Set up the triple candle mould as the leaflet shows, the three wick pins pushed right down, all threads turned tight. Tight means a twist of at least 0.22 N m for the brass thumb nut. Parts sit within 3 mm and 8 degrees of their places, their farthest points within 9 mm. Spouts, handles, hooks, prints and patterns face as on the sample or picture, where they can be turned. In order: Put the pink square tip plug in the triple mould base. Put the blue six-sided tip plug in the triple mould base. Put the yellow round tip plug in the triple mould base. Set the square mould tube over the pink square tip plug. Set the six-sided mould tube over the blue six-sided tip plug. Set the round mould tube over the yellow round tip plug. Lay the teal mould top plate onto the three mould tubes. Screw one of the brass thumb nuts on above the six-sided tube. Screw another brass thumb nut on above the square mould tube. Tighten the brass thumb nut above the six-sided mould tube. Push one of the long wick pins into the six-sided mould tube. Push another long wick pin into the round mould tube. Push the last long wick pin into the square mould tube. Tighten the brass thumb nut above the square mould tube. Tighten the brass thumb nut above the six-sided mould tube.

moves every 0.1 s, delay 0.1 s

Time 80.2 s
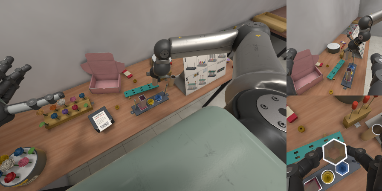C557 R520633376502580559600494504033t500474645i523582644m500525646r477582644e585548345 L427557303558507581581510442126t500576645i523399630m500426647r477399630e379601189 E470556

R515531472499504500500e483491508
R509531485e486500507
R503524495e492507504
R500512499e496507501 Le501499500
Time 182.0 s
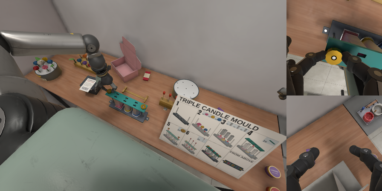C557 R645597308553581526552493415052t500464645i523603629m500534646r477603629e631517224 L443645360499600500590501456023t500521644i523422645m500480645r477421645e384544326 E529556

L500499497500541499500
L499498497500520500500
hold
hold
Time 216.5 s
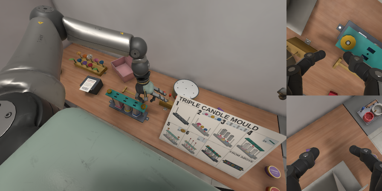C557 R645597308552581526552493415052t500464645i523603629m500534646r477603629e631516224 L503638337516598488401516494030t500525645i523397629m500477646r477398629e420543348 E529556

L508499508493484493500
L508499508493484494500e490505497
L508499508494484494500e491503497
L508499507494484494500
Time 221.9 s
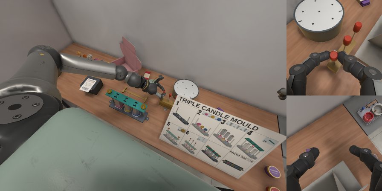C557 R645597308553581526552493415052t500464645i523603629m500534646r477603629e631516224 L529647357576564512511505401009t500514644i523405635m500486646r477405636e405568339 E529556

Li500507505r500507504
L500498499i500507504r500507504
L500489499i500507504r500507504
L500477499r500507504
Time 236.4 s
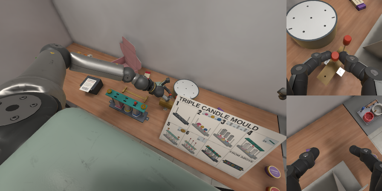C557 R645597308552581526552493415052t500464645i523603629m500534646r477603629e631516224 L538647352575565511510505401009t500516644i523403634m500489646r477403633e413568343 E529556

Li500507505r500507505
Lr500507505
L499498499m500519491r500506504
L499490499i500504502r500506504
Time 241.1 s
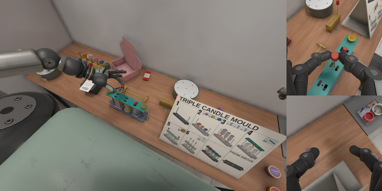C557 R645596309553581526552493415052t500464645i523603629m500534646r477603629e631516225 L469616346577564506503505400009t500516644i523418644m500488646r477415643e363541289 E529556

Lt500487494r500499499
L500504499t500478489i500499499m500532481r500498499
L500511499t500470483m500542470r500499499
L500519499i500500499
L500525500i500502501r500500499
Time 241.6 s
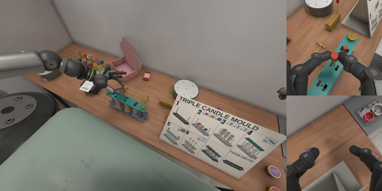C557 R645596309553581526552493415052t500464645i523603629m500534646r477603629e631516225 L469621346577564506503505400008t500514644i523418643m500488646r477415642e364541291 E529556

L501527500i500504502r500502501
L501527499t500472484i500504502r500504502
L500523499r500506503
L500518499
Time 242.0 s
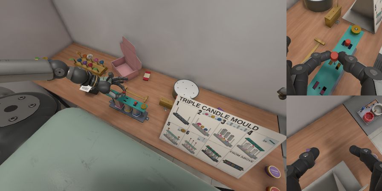C557 R645597309553581526552493415052t500464645i523603629m500534646r477603629e631516225 L469633346577564506503505400008t500514644i523422645m500488646r477418643e366543297 E529556

L500510499
L500503499r500503501
hold
hold
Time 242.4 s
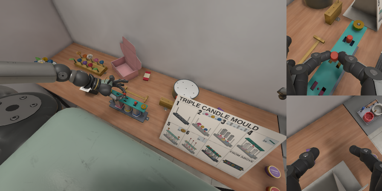C557 R645596309553581526552493415052t500464645i523603629m500534646r477603629e631516225 L469636346577564506503505400008t500514644i523422645m500488646r477422645e366544299 E529556

L501506498
L501514497
L501518497
L500518499
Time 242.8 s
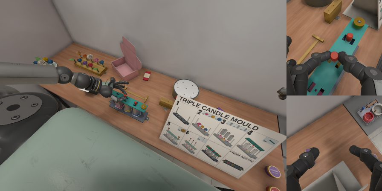C557 R645596309553581526552493415052t500464645i523603629m500534646r477603629e631516225 L469641345577564506503505400008t500514644i523422645m500488646r477423645e368545302 E529556

L500514499
L500511499
L499510499
L499511499500500501500
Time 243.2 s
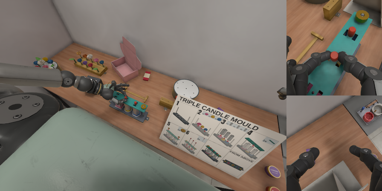C557 R645596309553581526552493415052t500464645i523603629m500534646r477603629e631516225 L470645346577563506503506400008t500514643i523422645m500488646r477423645e369547305 E529556

L499509499
hold
hold
L499503499
L499500499
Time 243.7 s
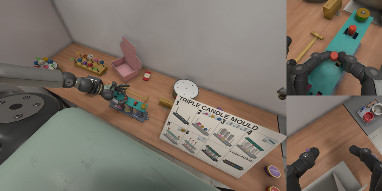C557 R645597309553581526552493415052t500464645i523603629m500534646r477603629e631516226 L470646346577563506503506400008t500514643i523422645m500488646r477423645e369547305 E529556

L499500499m500543469
hold
hold
hold
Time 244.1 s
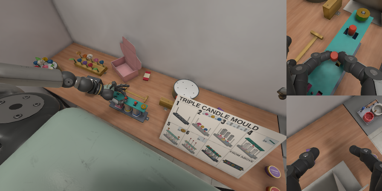C557 R645596309553581526552493415052t500464645i523603629m500534646r477603629e631516225 L470646345577564506503505400008t500514643i523422645m500488646r477423645e369547305 E529556

Lt500479489m500535479
Lt500492497m500513495
Lt500501500m500500501
Lm500499500
hold
Lt500501500m500500499
Lt500503500m500498499
Lt500508500i500492496m500492499r500492496
Lt500511501i500486492m500490500r500484491
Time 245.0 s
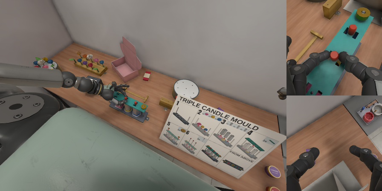C557 R645596309553581526552493415052t500464645i523603629m500534646r477603629e631516225 L469646345576564506503505400015t500517644i523422645m500485646r477422645e369547305 E529556

Lt500507501i500481488m500493500r500483491
Lt500503501r500484489
Li500489492r500489492
L500497499i500493495r500493494
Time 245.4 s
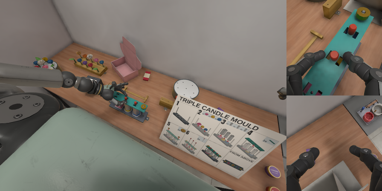C557 R645596309553581526552493415052t500464645i523603629m500534646r477603629e631516225 L469646345576564506503505400030t500525645i523404634m500477646r477403634e369547305 E529556

L500489499
L500480499i500498498m500501500r500499499
L500476498
L500478498i500498498e496497489
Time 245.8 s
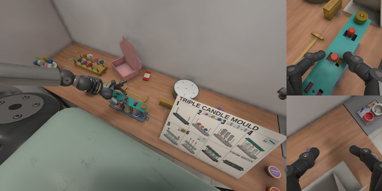C557 R645596309553581526552493415052t500464645i523603629m500534646r477603629e631516225 L469640345576564506503505400030t500525645i523399631m500477646r477401632e367545301 E529556

L501487499r500496497e497501494
L501495499
L500499499r500498498
Li500497497
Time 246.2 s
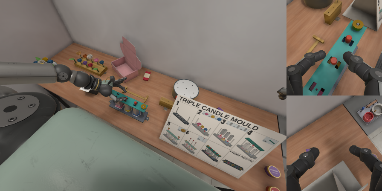C557 R645597309553581526552493415052t500464645i523603629m500534646r477603629e631516225 L470636345576564506503506400029t500525645i523399631m500478646r477398629e366545299 E529556

L501500499
L511499500500502500500
L523499500500503500500
L535500502500505500500
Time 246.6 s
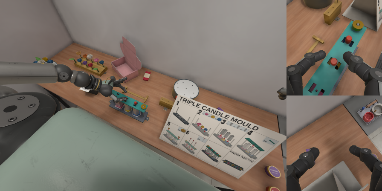C557 R645596309553581526552493415052t500464645i523603629m500534646r477603629e631516225 L473636346577564505501505400029t500525645i523399631m500478646r477397629e368546303 E529556

L544500502500506500500
L551499503500507500500
L554499502500507500500
L555499502500508500500
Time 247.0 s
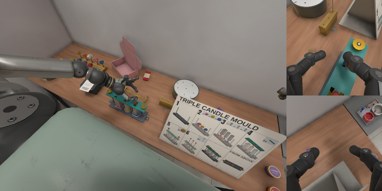C557 R645597309553581526552493415052t500464645i523603629m500534646r477603629e631516225 L492636347577564497492505400029t500525645i523400631m500478646r477397629e379553319 E529556

L555500502501508500500
L555499503501507500500e544512539
L554499502500507500500e546508536
L555499502500508500500
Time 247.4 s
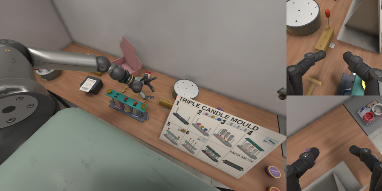C557 R645597308553581526552493415052t500464645i523603629m500534646r477603629e631516224 L516637348576564489481505402029t500525645i523400631m500478646r477397629e397558336 E529556

L554500502500508500500
L550499502500507500500
L544499502500506500500
L536498501501505500500
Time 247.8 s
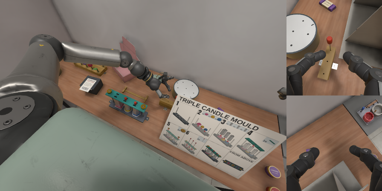C557 R645596308553581526552493415052t500464645i523603629m500534646r477603629e631516224 L538637348574564479469505405029t500525645i523400631m500478646r477397629e417561346 E529556

L526499501501503500500
L513499500
hold
L499499499500500500500
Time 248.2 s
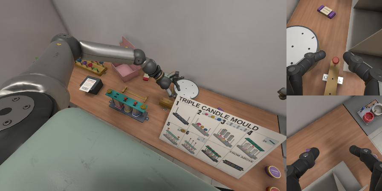C557 R645597308552581526552493415052t500464645i523603629m500534646r477603629e630516224 L547637349573565477466505406029t500525645i523400631m500478646r477397629e424562348 E529556

hold
L499501500
L499507499
L499513497e504504500
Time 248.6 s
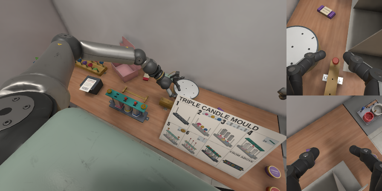C557 R645596308552581526552493415052t500464645i523603629m500534646r477603629e631516224 L547637349573565477465505406029t500525645i523400631m500478646r477397629e425563348 E529556

L498516497e505506500
L498517498e506507500
L499516498
L499513499
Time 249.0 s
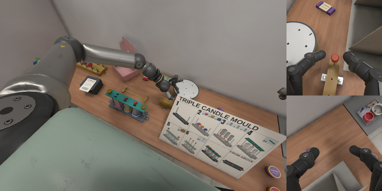C557 R645596308552581526552493415052t500464645i523603629m500534646r477603629e631516224 L547645348573565477465505406029t500525645i523400631m500478646r477397629e426566348 E529556

L499507500
hold
hold
hold
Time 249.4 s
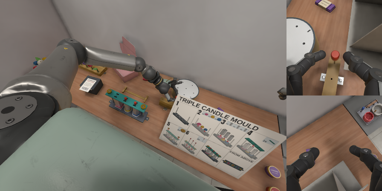C557 R645597308552581526552493415052t500464645i523603629m500534646r477603629e631516224 L547647348573565477465505406029t500525645i523400631m500478646r477397629e427567348 E529556

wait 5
L500499498
hold
hold
hold
Lt500496500i500498498m500503500
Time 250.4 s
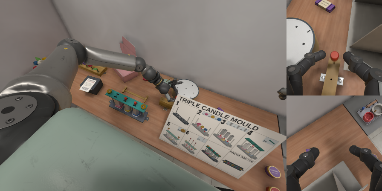C557 R645597308552581526552493415052t500464645i523603629m500534646r477603629e631516224 L547647348573565477465505406029t500525645i523400631m500478646r477397629e427567348 E529556

Lt500495500m500504500
Lt500495500
Lt500495500m500504500
Lt500495500m500504500
Lt500495500m500504500
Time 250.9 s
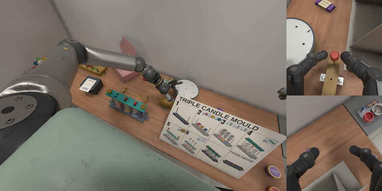C557 R645597308552581526552493415052t500464645i523603629m500534646r477603629e631516224 L547647348573565477465505406019t500519645i523400632m500482646r477397629e427567348 E529556

Lt500495500m500504500
Lt500495500m500504500
Lt500499500m500501500
Lt500496498i500498498m500508497r500502502
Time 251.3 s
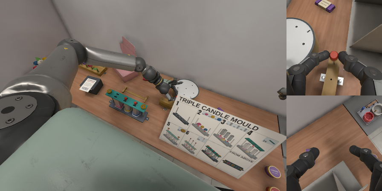C557 R645597308552581526552493415052t500464645i523603629m500534646r477603629e631516224 L547647348573565477465505406012t500515645i523400632m500485647r477397629e427567348 E529556

Lt500491496i500501501m500515494r500506505
Lt500488494i500505504m500519491
Li500507505m500518492r500506505
Lt500488495i500507505m500518492r500506505
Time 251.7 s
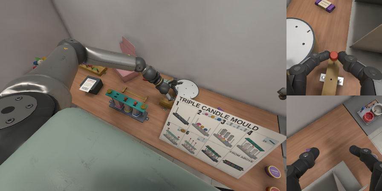C557 R645597308552581526552493415052t500464645i523603629m500534646r477603629e631516224 L547647348573565477465505406010t500514644i523404635m500486646r477402633e427567348 E529556

Li500507505r500506505
Li500507504r500507505
Li500506504
L499494499
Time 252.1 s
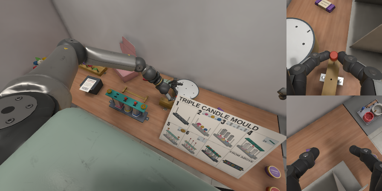C557 R645597308552581526552493415052t500464645i523603629m500534646r477603629e631516224 L547647348573565477465505406009t500514644i523413641m500486646r477409639e427567348 E529556

L499484499i500505502r500503502
L500471499500500499500i500502501r500503502
L500459499i500502501
L498451499i500503502e492477502
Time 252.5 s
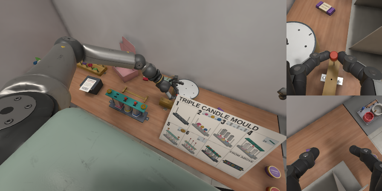C557 R645597308552581526552493415052t500464645i523603629m500534646r477603629e631516224 L547639348573564477466505406009t500514644i523417643m500486646r477413641e424562348 E529556

L495446499e489472501
L487450499500498500500i500502501
L474457500500496500500
L460470500500494500500
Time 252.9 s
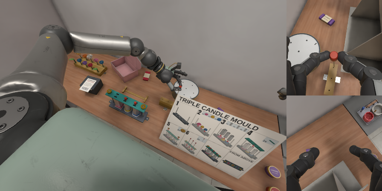C557 R645597308552581526552493415052t500464645i523603629m500534646r477603629e630516224 L543617348574564479468506405009t500514644i523420645m500486646r477414642e414552346 E529556

L451484501500492500500
L446494501499491500500
L445498501499491500500
L447500501500492500500
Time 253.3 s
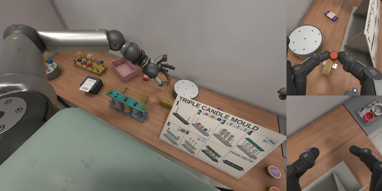C557 R645596308552581526552493415052t500464645i523603629m500534646r477603629e631516224 L523611349576564488480505402009t500514644i523419644m500486646r477414642e393550334 E529556

L447501501500492500500
L446500501500491500500
L446499501500491500500
L447499501500491500500
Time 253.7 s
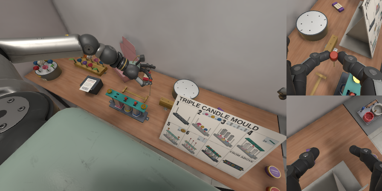C557 R645596308552581526552493415052t500464645i523603629m500534646r477603629e631516224 L499611351577564498493505400009t500514644i523419644m500486646r477414642e375548315 E529556

L447500501500491500500
L446500501500491500500e475495452
L446500500499491501500e480498452
L449499501500492500500
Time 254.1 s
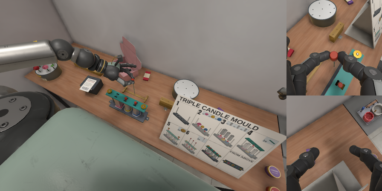C557 R645597309553581526552493415052t500464645i523603629m500534646r477603629e631516225 L477612352576564509507505400009t500514644i523419644m500486646r477414642e364545293 E529556

L453500501500492500500
L460499501500493500500
L469499500500495500500
L480499500500497501500
